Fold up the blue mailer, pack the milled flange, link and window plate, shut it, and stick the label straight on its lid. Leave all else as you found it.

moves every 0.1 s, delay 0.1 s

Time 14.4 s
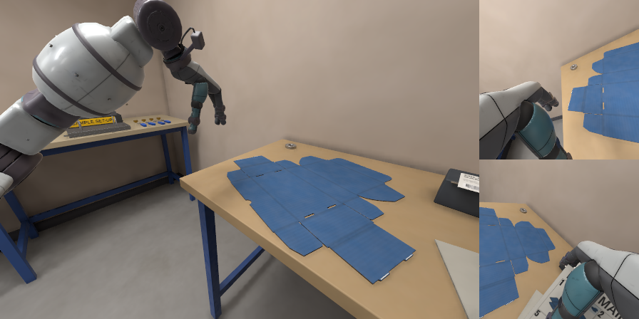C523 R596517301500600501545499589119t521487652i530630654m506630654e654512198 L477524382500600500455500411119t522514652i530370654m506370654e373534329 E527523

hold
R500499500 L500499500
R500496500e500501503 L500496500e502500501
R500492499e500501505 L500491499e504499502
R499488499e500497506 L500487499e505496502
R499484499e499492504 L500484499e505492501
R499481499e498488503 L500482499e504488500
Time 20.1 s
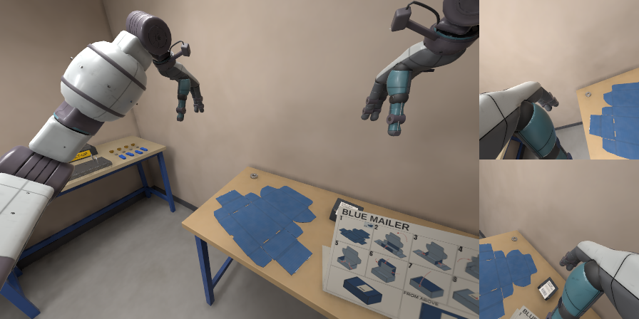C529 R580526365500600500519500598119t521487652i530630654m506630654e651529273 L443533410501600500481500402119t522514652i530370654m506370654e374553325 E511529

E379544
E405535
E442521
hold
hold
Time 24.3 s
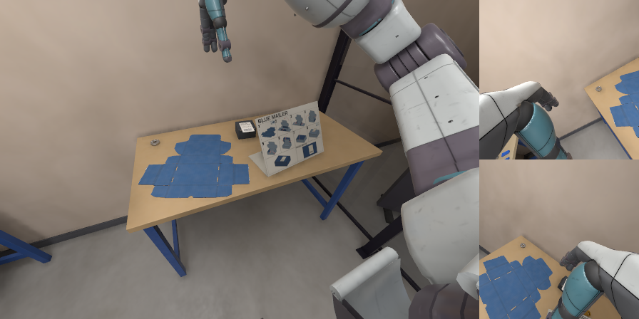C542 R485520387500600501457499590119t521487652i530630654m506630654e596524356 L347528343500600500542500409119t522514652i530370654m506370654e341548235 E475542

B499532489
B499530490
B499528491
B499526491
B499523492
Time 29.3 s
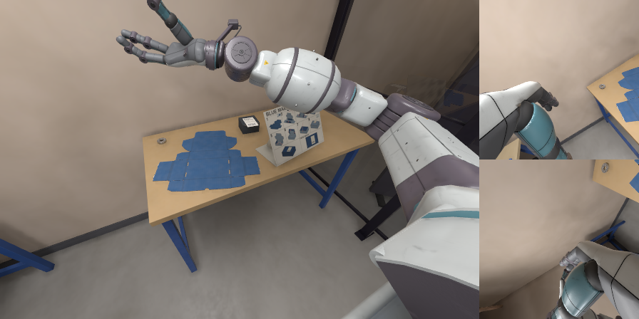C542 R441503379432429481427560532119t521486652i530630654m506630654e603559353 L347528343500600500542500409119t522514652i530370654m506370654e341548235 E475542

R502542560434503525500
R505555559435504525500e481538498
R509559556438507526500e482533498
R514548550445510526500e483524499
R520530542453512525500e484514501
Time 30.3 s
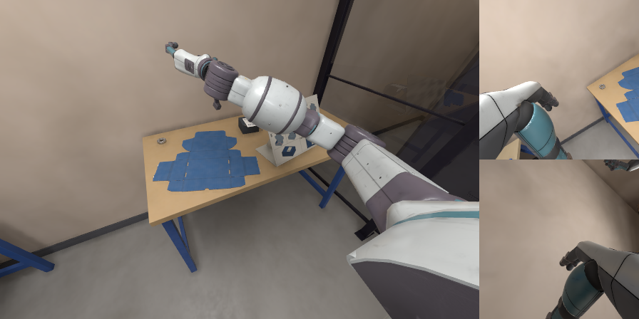C542 R460532434505498600404474504119t521486652i530630654m506630654e586579355 L347527343500600501542500409119t522514652i530370654m506370654e341548235 E475542

R526494507473514519500e487489508
R524495501474514518500e487489507
R522494496476514517500e487487507
R520496491476513516500e488488506
R517499488477512514500e488489506
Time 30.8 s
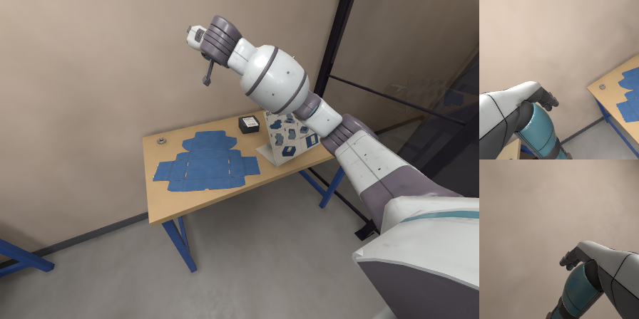C542 R475531437520548585423455544119t521486652i530630654m506630654e580573358 L347527343500600501542500409119t522514652i530370654m506370654e341548235 E475542

R516498485478512513500e489488506
R515502483478512512500e490489505
R514510483477512512500e493491503
R512521486476512512500e498495501
R510533492478512511500e503500500
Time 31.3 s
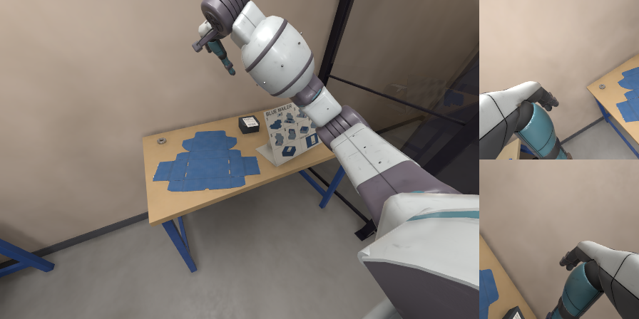C542 R484536427518585549448466578119t521486652i530630654m506630654e576568361 L347527343500600501542500409119t522514652i530370654m506370654e341548235 E475542

R508540498481512509500e506504498
R506541502484511508500e508505497
R506539503486511507500e510505496
R507540502487510506500e511507496
R506536501489509506500e511507495
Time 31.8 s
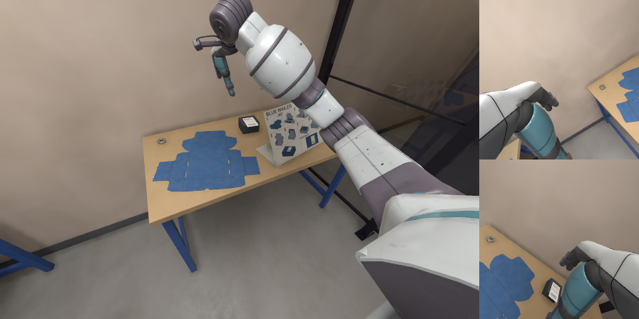C542 R487556425511598519468485594119t521486652i530630654m506630654e580570359 L347527343500600501542500409119t522514652i530370654m506370654e341548235 E475542

R506532501491509505500e510506495
R506529501492508504500e509505496
R506526501493507504500e508505497
R505521501494506503500e507504497
R504517501495505502500e505502497
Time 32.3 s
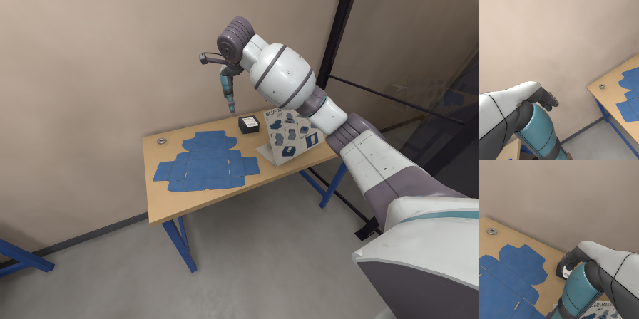C542 R490574424503600500485501599119t521486652i530630654m506630654e586574357 L348527343500600500542500409119t522514652i530370654m506370654e341548235 E475542

R503513500497504502500e504502498
R502509500498503501500e503502499
R501505500
hold
hold
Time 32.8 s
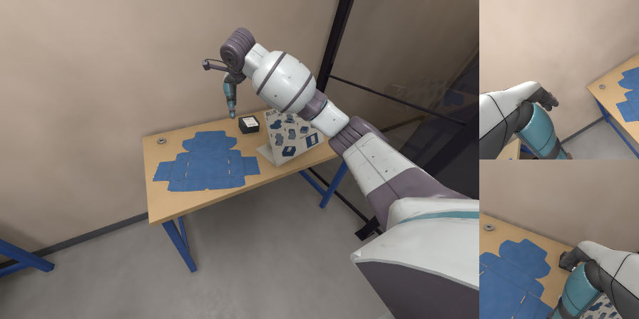C542 R491579424501600495491505599119t521486652i530630654m506630654e587575356 L348527343500600501542500409119t522514652i530370654m506370654e341548235 E475542

hold
hold
R503511502t500502501i500498501m500498500 L510520515500502500500t500498501i500502501m500502500
R506522504t500505501i500495501m500494500 L520540530499503500500t500495501i500505501m500506500
R508530507t500508501i500492501m500491500 L525553539498504500500t500492501i500508501m500509500
R508527508500500501500t500510501i500491500m500490500 L525549539500504500500t500490501i500509500m500510500
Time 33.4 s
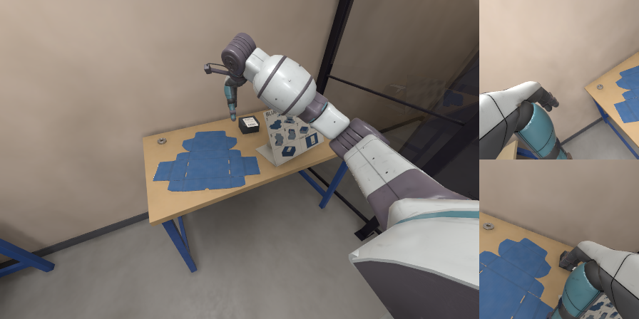C542 R492584426501600495491505599118t522489653i530627654m506628654e589577356 L351536349500600500540500408118t522511653i530373654m506372654e342552239 E475542

R507526506t500510500i500490500m500490500 L524549537500505500500t500490500i500510500m500510500
R507527504t500510500i500490500m500489500 L523549534500505500500t500489500i500510500m500511500e510521517
R507526504t500511500i500490500m500489500 L523548534500504500500t499489500i500510500m500511500e512520518
R508527505t499511500i500490500m500489500 L524549535500504500500t499489500i500510500m500511500e513521519
R508529506t500511500i500489500m500489500 L524551537500504499500t500489500i500511500m500511500
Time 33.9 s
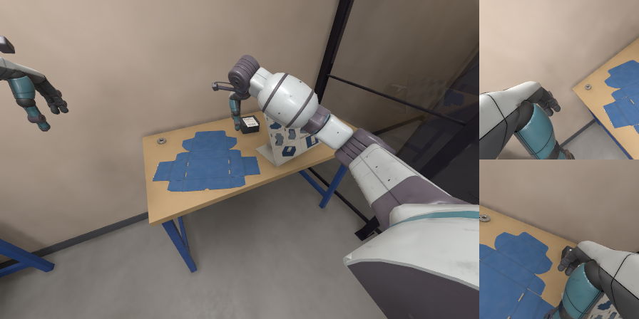C542 R496598428500600495491505599086t522505653i530611655m506611654e593582352 L364562369500600498533498405085t522495653i530389655m506389654e347564248 E475542

R508529506t500510500i500490500m500490500 L524551537500504500500t500490500i500510500m500510500
R507527506i500495500m500498500 L524549537500504500500t501494500i500505500m500502500
R507525505t500498500i500499500m500499500e507505494 L524548536500504500500t500502500i500501500m500501500
R507527505t500499500i500498500m500498500e507505494 L523549535500504500500t500501500i500501500m500502500
R507526506t500502500i500497500m500499500 L524549535500504500500t500498500i500503500m500501500
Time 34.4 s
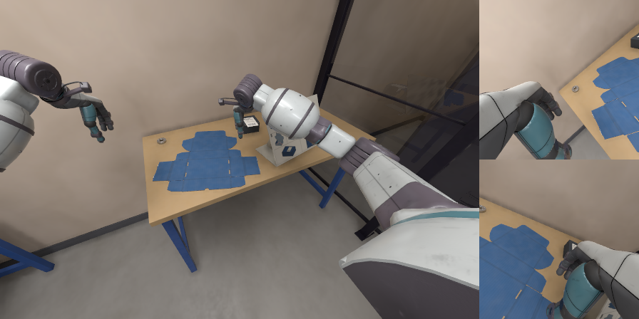C542 R500613431501600495490505599062t522517653i530599655m506601654e597587348 L377588388501600497525496403063t522483653i530401655m506400654e357575260 E475542

R507529505t501517498i500489499m500495499 L524550536500504500500t501483498i500511499m500505499
R507528505t500501500i501500500m500499500 L524550537501505500500t500499500i500501500m500501500
R508527506t500502500i500501500m500498500 L523549537501505500500t500502500e525514524
R508527506t499494500i500505500m500501500 L523548536501504500500
R507526505t500497500 L523548536500504501500i500498500
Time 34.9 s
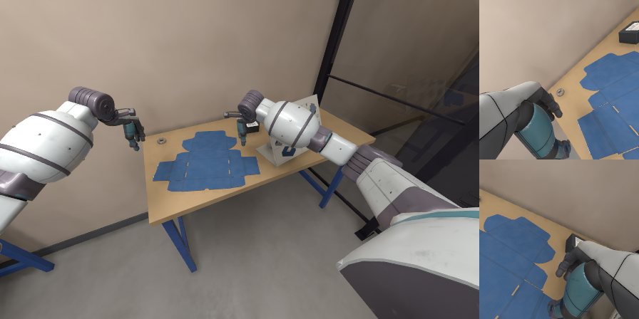C542 R504627435500600495491505599054t522521653i530595655m506597654e599591345 L389614407501600495517495402055t522479653i530405655m506403654e370584274 E475542

R507527505m500501500 L524549536500504501500
R507527505i500501500 L524550537501504500500
R507526505 L522547534501503500500
R505516503 L513529521501502500500
L504508507
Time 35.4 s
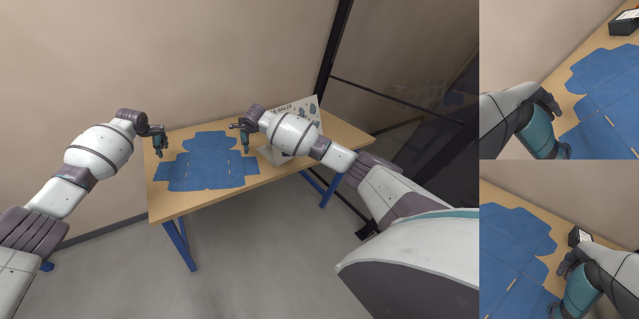C542 R508642437500600495491505599058t522519653i530597654m506598654e600596341 L403642427501600493510493401059t522482653i530403655m506403654e392590291 E475542

L498498500
hold
hold
hold
R501501502 L501500502
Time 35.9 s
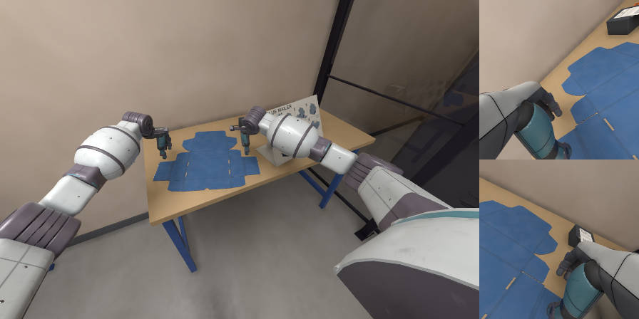C542 R508643438500600495491505599058t522519653i530597654m506598654e601597342 L403643428501600495509495401059t522482653i530403655m506403654e392590291 E475542

R500501502 L500500502
hold
R500500500
hold
hold
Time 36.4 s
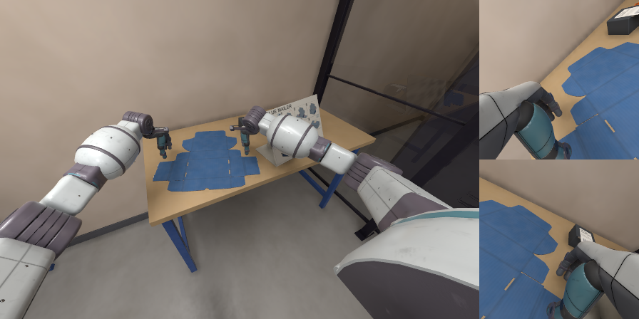C542 R508643438500600495491505599058t522519653i530597654m506598654e600597342 L403643428501600495509495401059t522482653i530403655m506403654e392590291 E475542

R500514497e501502498 L502515498
R499527495e501507496 L503528495
R499531495e500510495 L503531495
R499521499 L501521499
R500514501 L500514501
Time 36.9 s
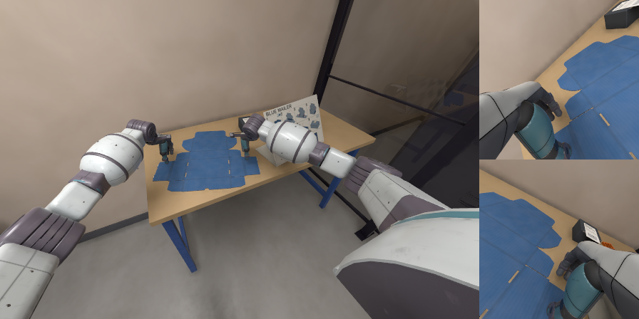C542 R508653436500600495491505599058t522519653i530597654m506598654e601599339 L404653426501600494509494401059t522482653i530403655m506403654e394594289 E475542

R501516499 L500516499
R501512498 L500513498
R500503500
hold
hold
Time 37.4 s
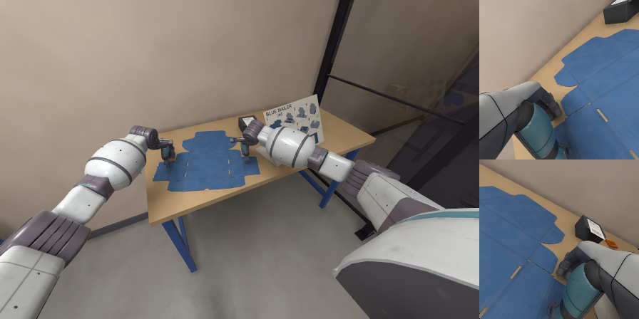C542 R508658437500600495491505599058t522519653i530597654m506598654e600601339 L404657427501600495509495401059t522482653i530403655m506403654e395596290 E475542

hold
hold
R500499500
R499499499 L499499499
hold
R500499500
